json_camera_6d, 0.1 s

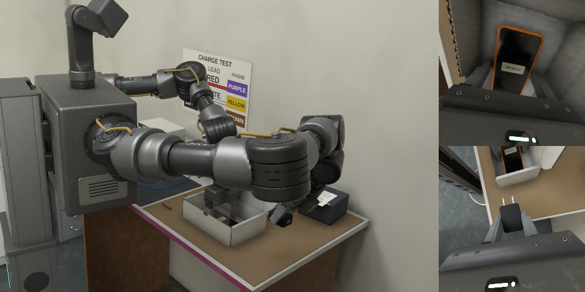R 154 175 1087, -38 66 64, 74 -20 64, 37. L 7 225 1317, -5 93 35, 74 -20 64, 85. Base. Camera 690, 5 -93 -35
{"right": {"position": [0.154, 0.175, 1.087], "rotation": [-0.552, -0.723, 0.417, 0.742, -0.197, 0.641], "gripper": 0.037}, "left": {"position": [0.007, 0.225, 1.317], "rotation": [-0.669, -0.293, 0.683, 0.742, -0.201, 0.640], "gripper": 0.085}, "base": [0.000, 0.000, 0.000]}

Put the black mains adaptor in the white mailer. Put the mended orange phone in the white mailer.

{"right": {"position": [0.143, 0.172, 1.100], "rotation": [-0.552, -0.724, 0.413, 0.742, -0.200, 0.640], "gripper": 0.000}, "left": {"position": [0.007, 0.207, 1.309], "rotation": [-0.669, -0.292, 0.683, 0.742, -0.203, 0.639], "gripper": 0.085}, "base": [0.000, 0.000, 0.000]}
